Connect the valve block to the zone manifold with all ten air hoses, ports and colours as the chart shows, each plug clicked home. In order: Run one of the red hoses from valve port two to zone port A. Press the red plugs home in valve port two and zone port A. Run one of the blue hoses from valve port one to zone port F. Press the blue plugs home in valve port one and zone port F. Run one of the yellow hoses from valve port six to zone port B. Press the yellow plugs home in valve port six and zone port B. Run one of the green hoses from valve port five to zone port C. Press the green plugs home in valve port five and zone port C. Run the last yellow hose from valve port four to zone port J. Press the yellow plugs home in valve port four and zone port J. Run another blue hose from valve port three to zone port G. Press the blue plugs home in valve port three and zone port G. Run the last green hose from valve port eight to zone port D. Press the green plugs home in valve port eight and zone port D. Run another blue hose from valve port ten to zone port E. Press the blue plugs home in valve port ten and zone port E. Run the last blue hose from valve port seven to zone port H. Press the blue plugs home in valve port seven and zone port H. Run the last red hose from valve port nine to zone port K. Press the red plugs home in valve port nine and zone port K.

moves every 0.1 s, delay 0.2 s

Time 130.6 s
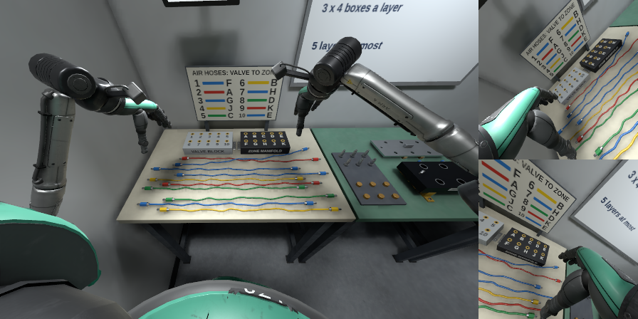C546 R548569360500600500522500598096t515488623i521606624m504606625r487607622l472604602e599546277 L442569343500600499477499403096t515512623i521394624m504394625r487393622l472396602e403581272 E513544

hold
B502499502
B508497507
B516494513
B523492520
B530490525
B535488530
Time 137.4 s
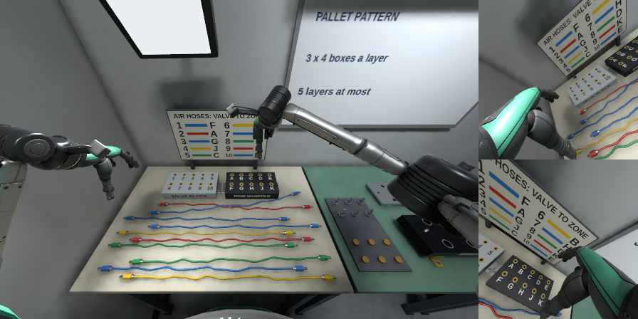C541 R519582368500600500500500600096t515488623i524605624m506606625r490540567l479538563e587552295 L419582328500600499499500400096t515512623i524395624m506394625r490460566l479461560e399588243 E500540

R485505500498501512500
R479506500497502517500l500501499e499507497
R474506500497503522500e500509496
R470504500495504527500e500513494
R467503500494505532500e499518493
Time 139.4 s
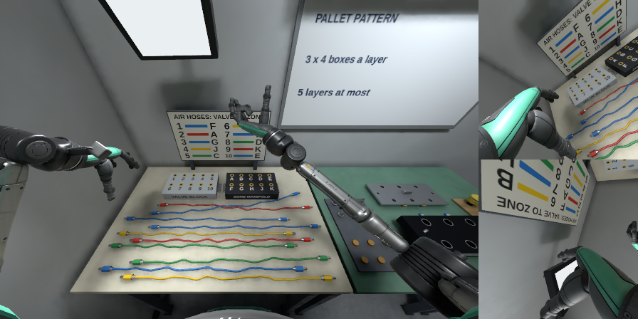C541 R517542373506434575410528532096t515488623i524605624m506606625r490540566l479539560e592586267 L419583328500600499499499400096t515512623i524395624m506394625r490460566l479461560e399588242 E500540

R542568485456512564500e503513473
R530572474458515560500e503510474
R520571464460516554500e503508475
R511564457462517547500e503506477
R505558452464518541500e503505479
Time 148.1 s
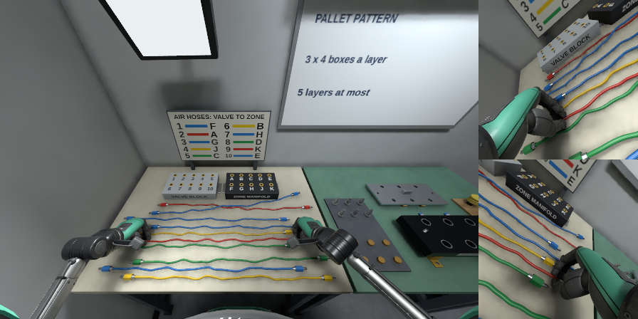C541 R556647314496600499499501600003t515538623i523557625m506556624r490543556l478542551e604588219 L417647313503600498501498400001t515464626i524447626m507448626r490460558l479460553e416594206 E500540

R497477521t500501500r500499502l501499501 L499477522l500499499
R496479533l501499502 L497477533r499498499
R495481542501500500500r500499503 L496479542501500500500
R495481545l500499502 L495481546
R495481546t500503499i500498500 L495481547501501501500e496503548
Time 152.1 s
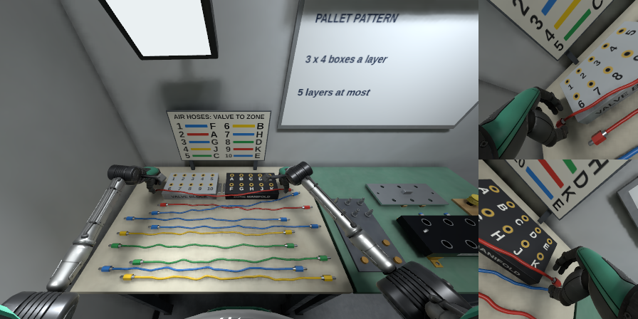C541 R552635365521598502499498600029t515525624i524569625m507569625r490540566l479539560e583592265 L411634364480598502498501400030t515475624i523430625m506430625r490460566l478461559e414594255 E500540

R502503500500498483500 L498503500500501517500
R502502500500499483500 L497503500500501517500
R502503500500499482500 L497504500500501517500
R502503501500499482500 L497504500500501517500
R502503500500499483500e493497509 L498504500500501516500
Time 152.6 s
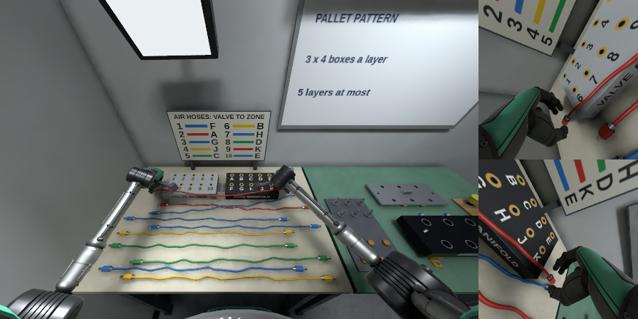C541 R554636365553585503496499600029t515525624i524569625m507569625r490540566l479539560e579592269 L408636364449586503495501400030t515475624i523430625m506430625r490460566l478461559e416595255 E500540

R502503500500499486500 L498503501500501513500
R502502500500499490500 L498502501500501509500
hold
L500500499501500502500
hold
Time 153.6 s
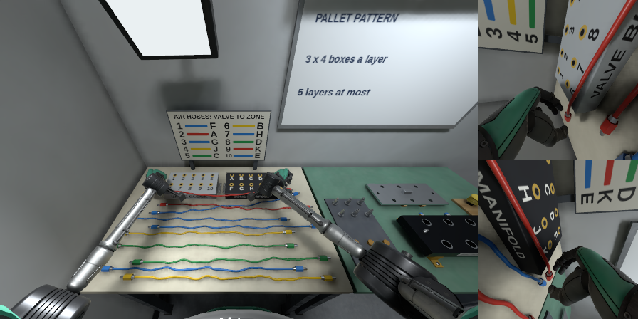C541 R556637365570571505494499600029t515525624i524569625m507569625r490540566l479539560e576591272 L406637365433574505493500400030t515475624i523430625m506430625r490460566l478461559e417595256 E500540

R499509502505497498500 L501509501500502504500
R500505501 L500506500
L500502500
hold
hold
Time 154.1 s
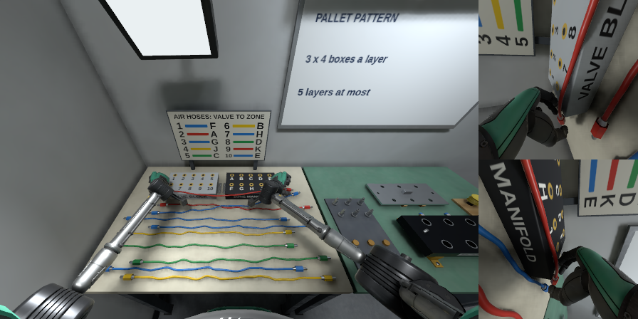C541 R556641366572568513489493599029t515525624i524569625m507569625r490540566l479539560e576591271 L407641365428569507490500400030t515475624i523430625m506430625r490460566l478461559e418596256 E500540

Rt500503500i500498500m500497500 Lt500498500i500502500m500503500
Rt500504500i500496500m500496500 Lt500496500i500504500m500505500
R500500500m500496500
Rt500504500i500496500m500496500 Lt500497500i500504500m500505500
Ri500496500m500496500 Lt500497500i500504500m500505500
Rt500503500m500496500 Lm500505500
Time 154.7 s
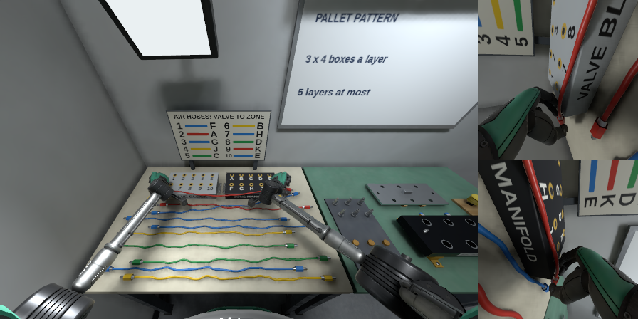C541 R556641366572568513489493599021t515529624i524565625m507564625r490540566l479539560e576591271 L407641365428569507490500400021t515472624i523434625m506436625r490460566l478461559e418596256 E500540

Rt499503500i500496500m500496500 Lt500497500i500504500m500505500
Rt499503500i500496500m500496500 Lt500497500i500504500m500505500
Rt500504500i500496500m500496500 Lt500497500i500504500m500505500
Rt500504500i500496500m500495500 Lt500497500i500504500m500505500
Rt500499500i500496500m499500500 Lt500501500i500504500m500500499
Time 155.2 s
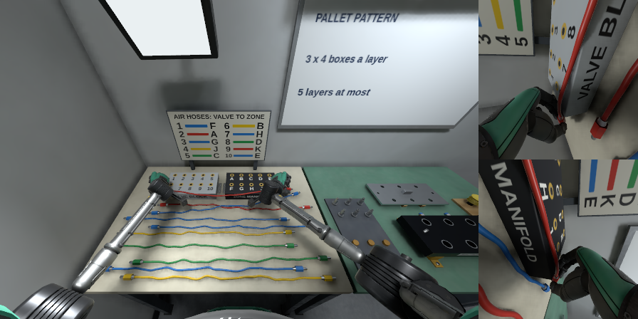C541 R556641366572568513489493599012t515532624i524559625m507559625r490540566l479539560e576591271 L407641365428569507490500400011t515468624i523440625m506443626r490460566l478461559e418596256 E500540

Rt500503499i499499500m500499499 Li500504500m500499499
Rt501508497i499498499m500497498r500500498l500500498 Lt500497500i500500499m500502499
Rt501511497i499498498m500496498r500500497 Lt500492498i500501499m500505499r500500498l501500499
Rt501508498l501500497 Lt501490498i500502499r500500497l501500497
Ri499496499r500500497 Lt500493498
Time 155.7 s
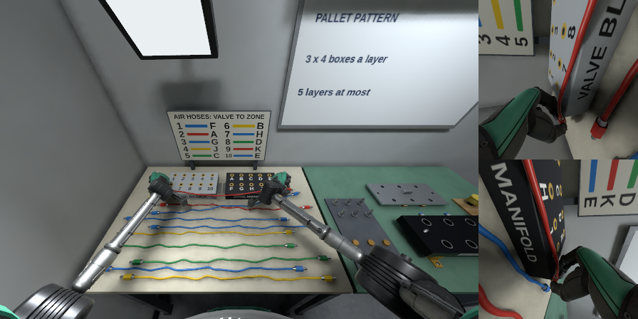C541 R556641366572568513489493599009t515534624i524559625m507558625r490540564l479539558e576591271 L407641365428569507490500400010t515468625i524442625m507444625r490460566l478461559e418596256 E500540

Ri499495499r500500497l501501497 Lt500493498i499504499r500500497l501500497
Lm499504498r500500497l501499498
Rt500507498r500500497l500500498 Ll501499498
Rl500500498 Lr500500497l500500498
Ri499495498r500501497l500500498
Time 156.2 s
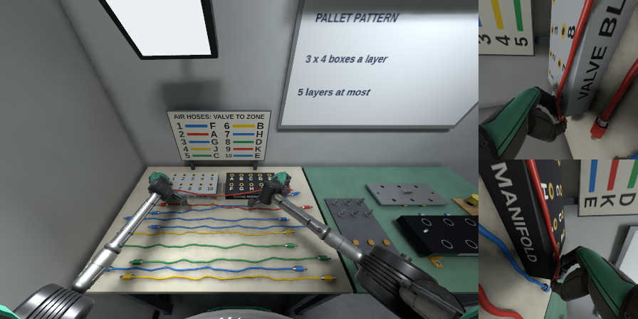C541 R556641366572568513489493599009t515534624i524559626m506557625r490540560l479540554e576591271 L407641365428569507490500400008t515467624i524442625m506446625r490460561l479460555e418596256 E500540

Rm500496499l500501498 Li499505498r500499497l500499498
Rt501508498
Rr500501499l500501499
R500496500500500502500l500501499 L501496500500500498500t501492498r500499498l500499499
R499490500499500505500r500501499 L501490500500500495500
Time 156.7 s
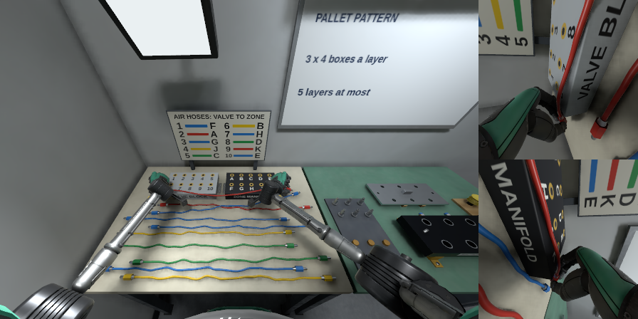C541 R556641366572569513489493599008t515534624i524559625m506557625r490541557l478541552e576591271 L407641365429570507490500400008t515467624i524442625m506446625r490459558l479459552e418596256 E500540

R497482500499500510500t500509497i499494498r499501499l500501499 L502482500499500491500l500499499
R495475500498500514500 L504475500499500487500r499499499
R489473500498500516500r499501499 L507472500499500484500t500491497m500504498
R482474500497500517500 L509474499498500482500i499505498r499499499
R475478499497500518500 L510478499498500482500t500490497i499506498r500499499
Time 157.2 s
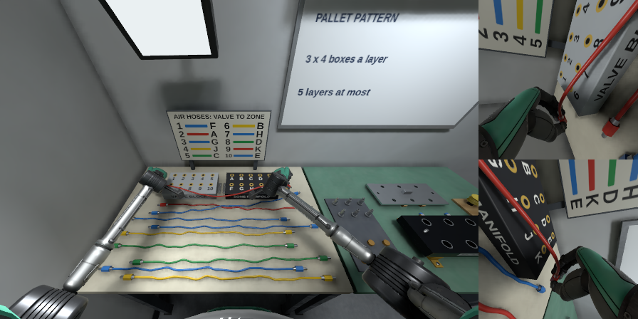C541 R551631366555583511490494599008t515535624i524559625m506557625r490543556l478542551e580591270 L410631365445583506490500401007t516467624i524442625m506446625r490458557l478458551e416595256 E500540

R469481499497500518500 L512482499498499482500
R465484498498500518500e490500504 L513484498498499482500
R465485498498500518500 L513484498498500481500
R465485498497499518500 L513485498499500482500
R465487499497499519500 L513486499499500482500
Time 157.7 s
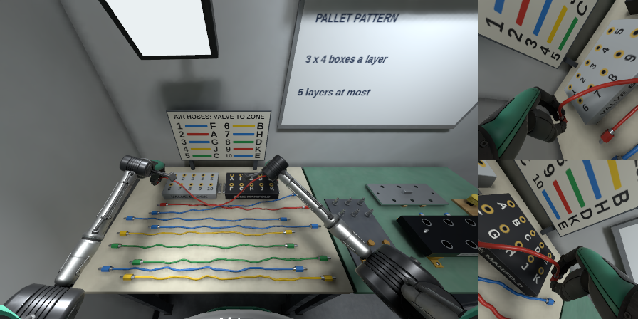C541 R536623366529595507492495600008t515535624i524558625m506557625r489543556l478542551e576591271 L417623364471596503490500400007t515466624i524442625m506446625r490457556l478458551e415594257 E500540

R464490500497500519500m499495497 L514490500498500482500
R463495502497500518500 L515494502498500481500
R461500504498500518500e490497508 L516500503498499481500
R460503506498500518500e499492512 L516504505498499482500
R461506507498500518500e498492512 L517507507498500482500
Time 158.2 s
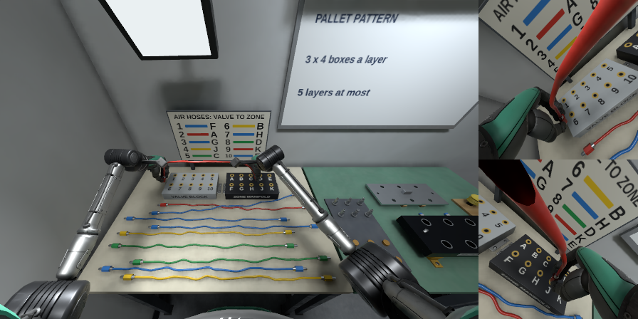C541 R515619366496600502492498600008t514534624i524558625m506556624r489543556l478542551e568591274 L425619365504600500491500400007t515466624i524443625m506446625r490457556l478458551e418594260 E500540

R461507508498500518500t502509498m500497499e494492511 L517507508499500483500
R466507514498500516500e495488515 L514507513499500485500
R475505521499500513500e493485518 L509505521499500487500
R487505530499500510500 L506505530499500491500
R495505536499500507500 L503504536500499494500
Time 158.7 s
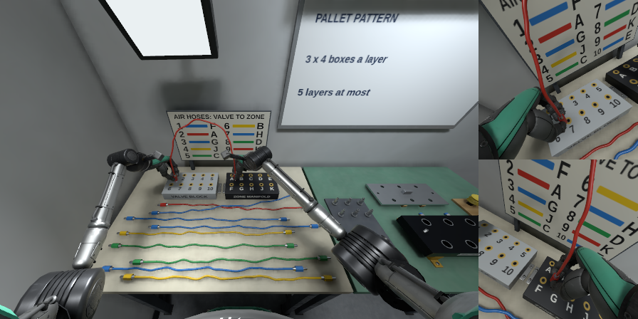C541 R496622372469595498492500600008t515535624i524558625m506556625r489543556l478542551e565585282 L434622371532595497490500400007t515466624i524442625m506446625r490457556l478458551e423593267 E500540

R499507535500500504500 L502507533500499496500
R500510527501500503500 L501510526
R500511517 L500511516501500500500
R501509508 L500509508501500500500t502491497m500505498
R501505502 L500505502
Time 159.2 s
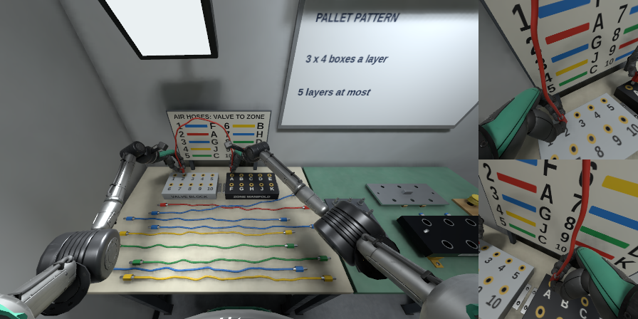C541 R493627387461592497492500600008t515535624i524558625m506556625r489543556l478542551e555577289 L436627385539592496491500400007t515466624i524442625m506446625r490457556l478458551e426583280 E500540

hold
L500501499
R500500500
L500500500
hold
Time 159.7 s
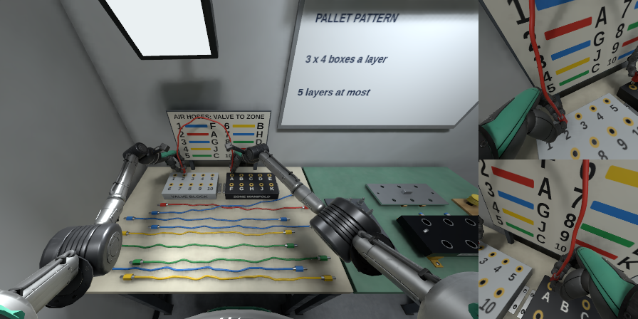C541 R493628388461592497492500600008t515535624i524558625m506556625r489543556l478542551e555577290 L436628386539592496491500400007t516467624i524442625m506447625r490457556l478458551e427583281 E500540

hold
L500498500
hold
hold
hold
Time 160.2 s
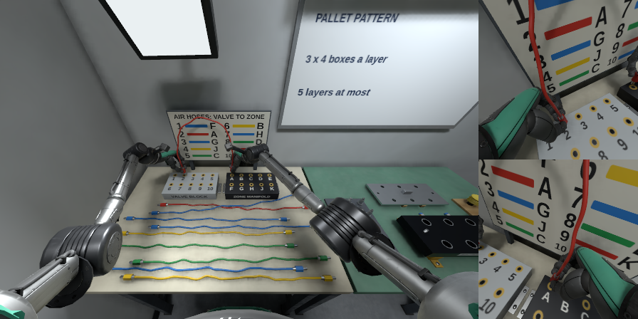C541 R493628388461592497492500600008t515535624i524558625m506556625r489543556l478542551e554577290 L436628386539592497491500400007t516467624i524442625m506447625r490457556l478458551e426582281 E500540

hold
hold
hold
hold
R499501498500500496500t500509497i499494498 L499501500502500503500
R499502497500500493500 L498502500505500506500
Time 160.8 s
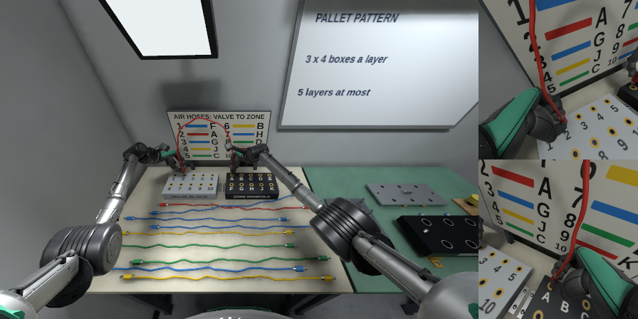C541 R493628388461592497492500600008t515535624i524558625m506556625r489543556l478542551e555577290 L436628386539592497491500400007t516467624i524442625m506447625r490457556l478458551e426582281 E500540

R498502497501500492500 L498503500506500507500
R498502497501500492500 L499503500505500507500
R499503498 L500503500503500505500
R500504499500500498500 L500504500502500502500
R501505500 L500504500
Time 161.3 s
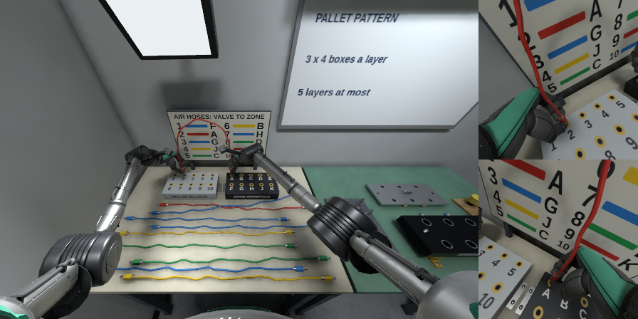C541 R493630386472596498492500600008t514535624i524558625m506556625r489543556l478542551e553576290 L435630387529596504491507401007t516467624i524442625m506447625r490457556l478458551e427586278 E500540

R500504500 L500504500
R500504500 L500504500
R500503499 L500503499t500491498i498506498
R500503499 L500502499
hold
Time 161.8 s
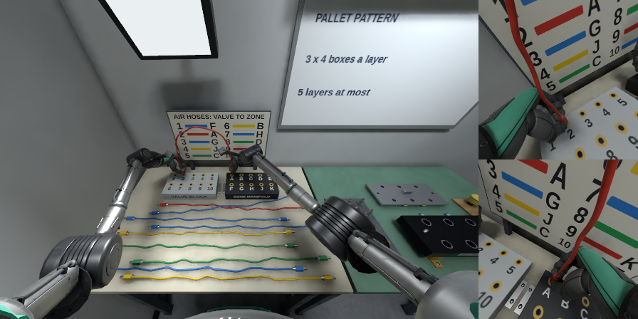C541 R493632386472596498492500600007t514535624i524558625m506556625r489543556l478542551e552576290 L434631387529596505491508401007t516467624i524442625m506447625r490457556l478458551e427586278 E500540

L500502500
hold
hold
Rt502508498i498493498
hold
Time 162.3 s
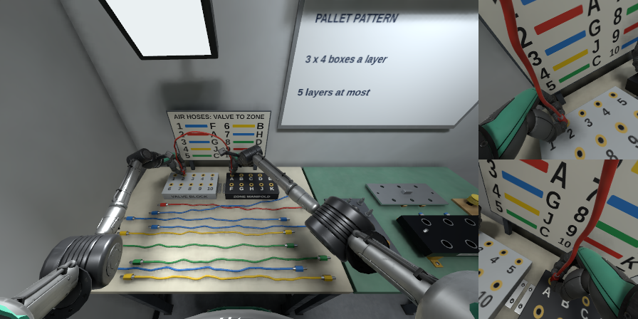C541 R493632386472596498492499600007t514535624i524558625m506556625r489543556l478542551e552576290 L434632387529596505491508401007t516467624i523443625m506447625r490457556l478458551e427586278 E500540

Rt502510497i498492497 Lt500489497
R500503500499500500500t503513496i498491497m500495498 L501503500498500502500t500486496i499508497m499506497
R500504501498500500500t503514495 L502504501497500504500
R500506501 L502506501498500504500
R500508500 L501509500m500506497
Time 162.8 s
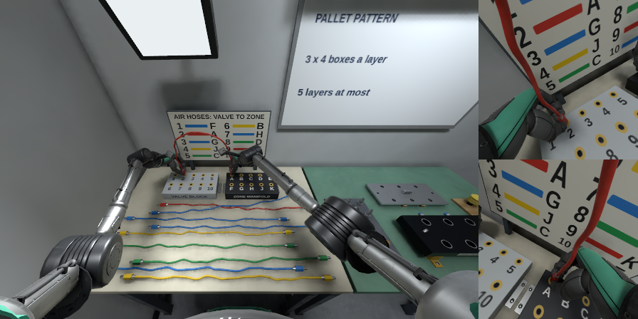C541 R493632387472596497492500600007t515535624i524558625m506556625r489543556l478542551e551576291 L435632387526596503490506401006t515466624i523443625m506447625r490457556l478458551e427586279 E500540

R500508499499500500500
hold
R500505500
hold
hold
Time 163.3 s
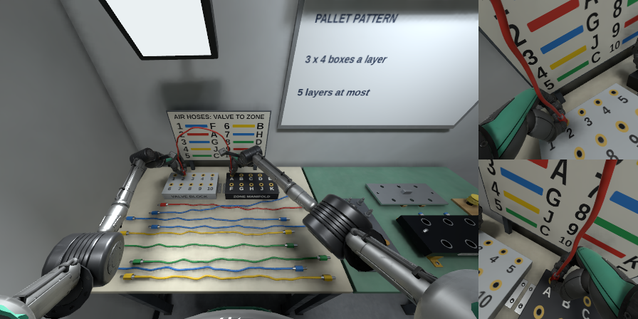C541 R493633387472596497492501600007t515535624i524558625m506556625r489543556l478542551e550575291 L435633387525597503490506401006t516466624i524443625m506448624r490457556l478458551e427586279 E500540

Rt501512496i498490496
hold
hold
hold
hold
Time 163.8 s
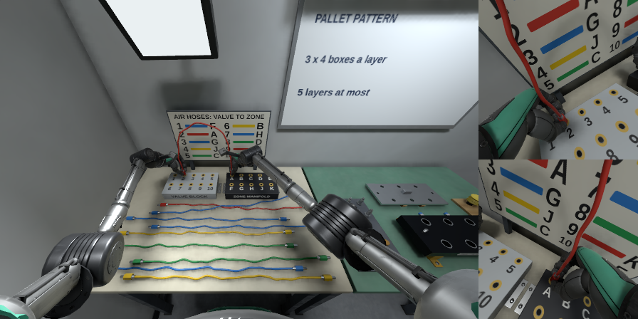C541 R493633387472596497492501600007t515535624i524558625m506556625r489543556l478542551e550575291 L435633387525597503490506401006t516466624i524443625m506448624r490457556l478458551e427586279 E500540

hold
hold
hold
hold
hold
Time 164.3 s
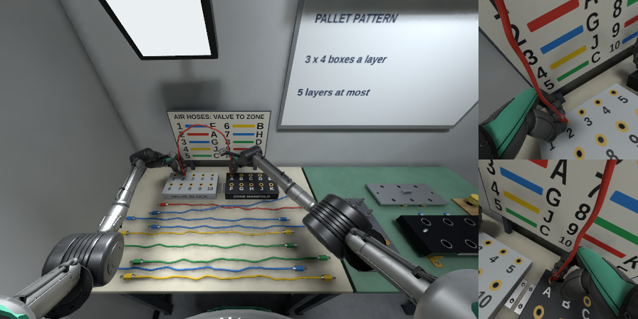C541 R493633387472596497492501600007t515535624i524558625m506556625r489543556l478542551e550575291 L435633387525597503490506401006t516466624i524443625m506448624r490457556l478458551e427586279 E500540

hold
hold
R500501501500500500500 L500501501500500500500t499486495i498508497m500505497
hold
R500501501
L500501500
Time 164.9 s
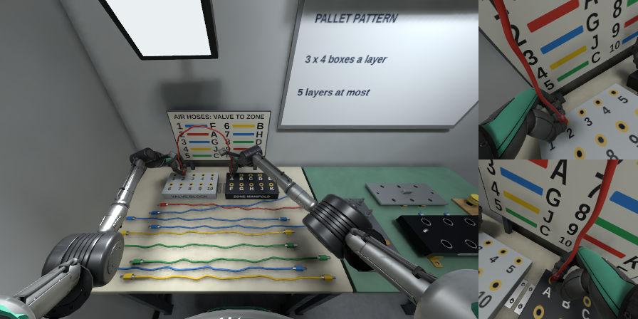C541 R493633387472596497492501600007t514535624i523558625m506556625r489543556l478542551e550575291 L435633387525597504490506401006t515466624i523443625m506447624r490457556l478458551e427586279 E500540

R500500500 L500500500
hold
hold
hold
hold
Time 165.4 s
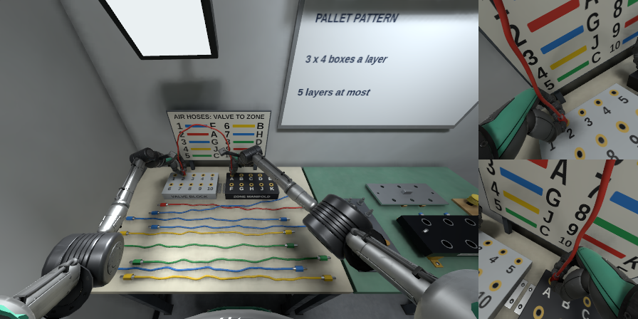C541 R493633387472596497492501600007t514535624i523558625m506556625r489543556l478542551e551575291 L435633387524597503490506401006t515466624i523443625m506447624r490457556l478458551e427586278 E500540

Rt501507498i499494498m500498499 Lt500492498i499505499m500503499
Rt500501500i500499500m500499500 Lt500499500i500501500m500501500
Rt500499500i500501500m500501500 Lt500501500i500499500m500499500
Rt500499500i500502500m500502500 Lt500501500i500498500m500498500
Rt500498500i500502500m500503500 Lt500502500m500497500
Rt500498500i500503500m500503500 Lt500502500i500497500m500497500
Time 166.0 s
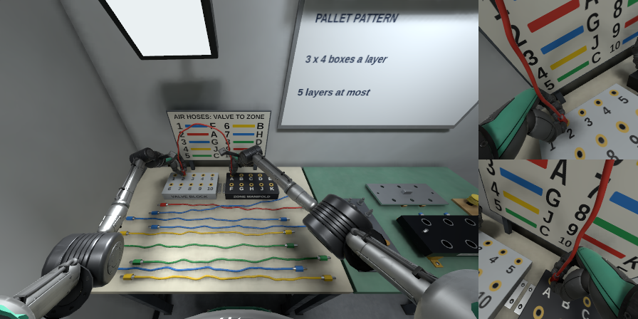C541 R493633387472596497492501600010t514533624i524559625m506556625r489543556l478542551e551575291 L435633387525597503490506401009t515468624i523441625m506446625r490457556l478458551e427586278 E500540

Rt500497500m500503500 Lt500503500m500497500
Lm500497500r500500501l500500501
Rt501499500i500501500m500504500r500499502l500499501 Lt501500500i500498500m500494500r500500503l500502503
Ri500501500r500498506l501498505 Lt500499500m500494500r500501503l500501503
R500499500500500499500i500501500r500499505l500498504 Lr500502506l501502505
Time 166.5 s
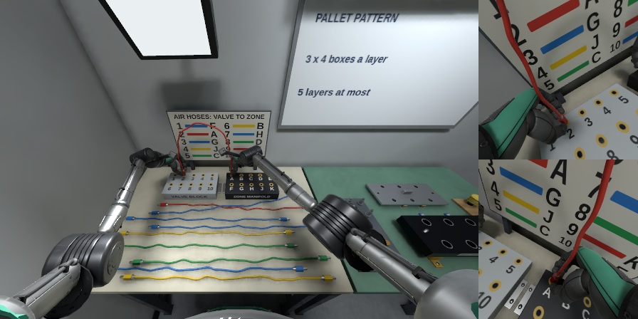C541 R493633387472596497492501600017t514530624i524562625m506561625r490542556l478542551e551575291 L435633387525597503490506401016t515471624i523438625m506441625r490457557l478459552e427586278 E500540

R500499500500500498500i500501500r500499503l501498506 L501499499498500501500r500501504l500500503
R499497500500500497500r501498503 L501497499497500502500r500500504l500500503
R499494500500500496500r501498503l501500504 L501493499497500503500r500500502l500500502
R499491501501499495500r500499503l501500502 L502491499497499503500r500500502
R499491501501499495500m501501500 L502491499497499503500r500500502
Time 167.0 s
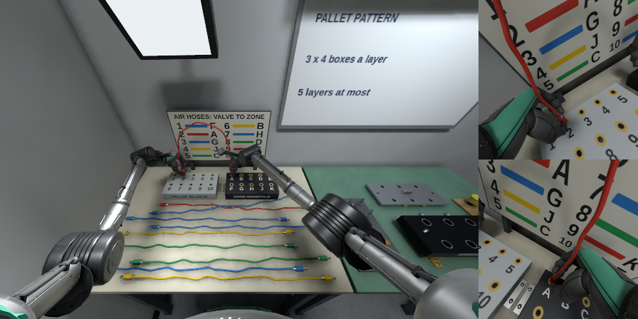C541 R493632387476597497492501600018t515530624i524564625m506563625r490539563l479539558e550574291 L435632387522598500490502400018t515470624i523437625m506436625r490459563l478460557e427585279 E500540

R499494501r500501501 L502493500498500502500r500500502l501500501
R499497500r500501501 L500496500
R499499500500500499500r500501501 Lr500501501
Ll500501501
Rr500500501
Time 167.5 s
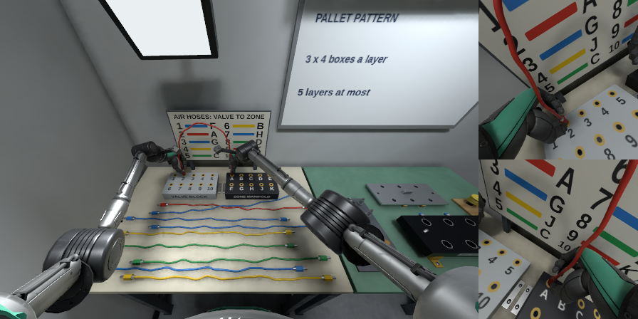C541 R493630387481598497491501600019t515530624i524564625m507564625r490540565l479539559e549573292 L435629387519598498491499400018t515470624i523437625m506436625r490459566l479460559e427584280 E500540

hold
hold
L501500500
hold
L501500499
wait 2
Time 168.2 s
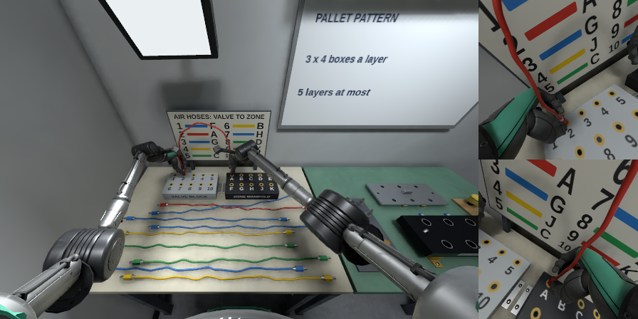C541 R493630387481598498491501600019t515530624i524564625m507564625r490540566l479539559e549573292 L436629386519598498491499400018t515470624i523437625m506436625r490460566l479461560e428584280 E500540

hold
hold
hold
L500499501
L500498501
hold
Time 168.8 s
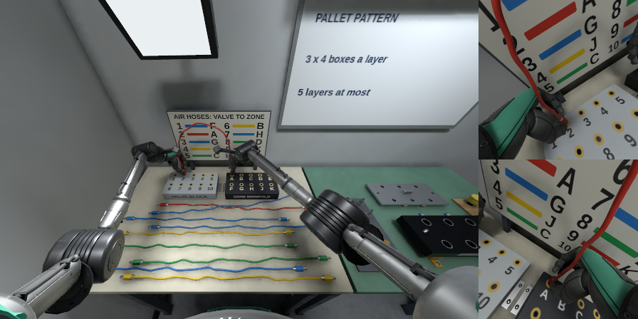C541 R493630387481598498491501600019t515530624i524564625m507564625r490540566l479539559e549573292 L436629386519598497491499400018t515470624i523437625m506436625r490460566l479461560e428584280 E500540

L500499500
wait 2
Rt500502500i500497500m500498500 Lt500498500i500502500m500502500
Rt500504500i500495500m500496500 Lt500495500i500504500m500504500
Ri500495500 Li500505500
Rt500499500i500495500m500496500 Lt500496500i500505500m500504500
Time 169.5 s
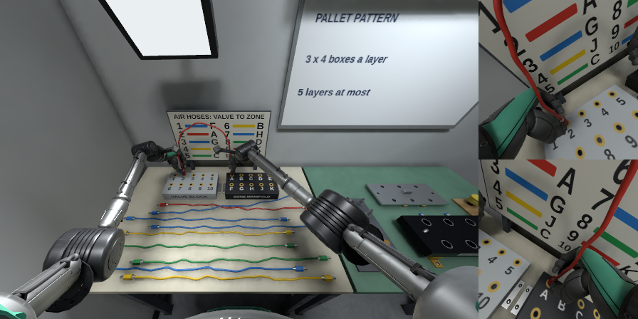C541 R493630387481598498491501600016t515531624i524561625m507562625r490540566l479539559e549573292 L436629387519598498491499400015t515468624i523438625m506438625r490460566l479461560e428584280 E500540

Ri500495500m500496500 Lt500496500i500505500m500504500
Ri500495500m500496500 Lt500496500i500505500m500504500
Ri500494500m500496500 Lt500496500i500505500m500504500
Rm500496500 Lt500501500i500505500m500499500
Ri500500499m500496500 Lt500493498i500504499m500504499r500500499l500500499
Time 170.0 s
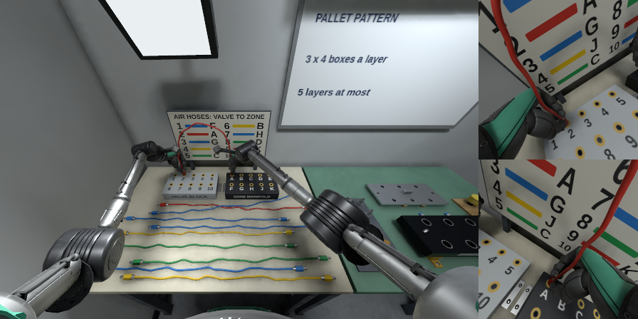C541 R493630387481598498491501600010t515530624i524554626m507556625r490540566l479539559e549573292 L436629387519598498491499400004t515463625i523445626m506443625r490460566l479461560e428584280 E500540

Rm500496500 Lt501486495i499507497m499507497r500500497l501500497
Rt501505499i499497499m500500499
Rt501509498i499494499m499499499r500501498l500501498 Lr500500497l501499497
Rr500500497l500500497 Li498504498r500500497l501499497
Rm500498499 Lr500500497
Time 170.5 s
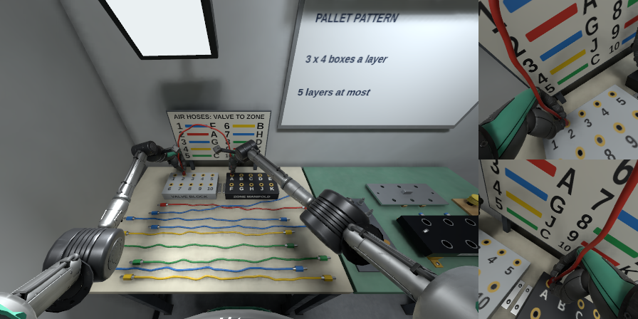C541 R493630387481598498491501600007t515531624i524552625m506554625r490540566l479539559e549573292 L435629387519598498491499400001t515462624i524449625m506442626r490460563l479461557e428584280 E500540

Ri499495499m500498499r500500497l500500498 Lr500500497l500500498
Rl500501498 Lr500500497l500500498
Rm500497499r500501498
Rt501507499 Lr500499497l500499498
hold
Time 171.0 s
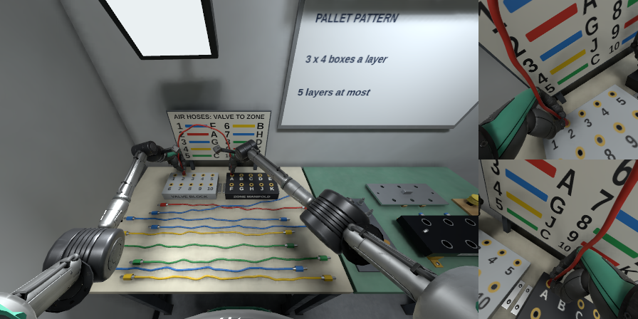C541 R493629387481598498491501600004t515533624i524550626m506553624r490540561l478540555e549573292 L435629387519598498491500400001t514461624i523448625m506442626r490460559l479460553e428584280 E500540

R501502499e504499501 L500501500
R501507499e503498502 L500506500
R502511500e501498501 L501511499r499499499l500499499
R502513500e500499500 L501513498t502487495i499505498m500508496
R502514500e500501500 L500515498t502486495i499506498m500509496r500498499
